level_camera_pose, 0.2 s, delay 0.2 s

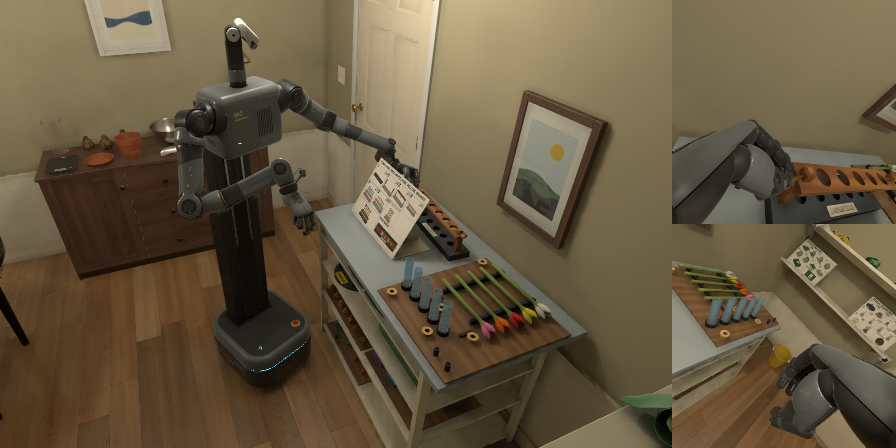R -110 892 1290, -1 100 1, 63 1 -78, 25, tips 17 26 123, 25 67 125, 6 68 125, -13 40 67. L 385 1048 1886, 23 45 -87, -93 -16 -33, 0, tips 17 -41 123, 24 -53 125, 6 -52 124, -13 -40 66. Base. Camera 1186, 0 56 83, 100 0 0
R473723572499600501563501422025t500500500i500500500m500500500r500500500 L596762722523545413407484467000t500500500i500500500m500500500r500500500 B500500500

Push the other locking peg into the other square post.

Rm500501500r500500499 L597765726523545413407484467000t500496499i500503499m500503500r500500496
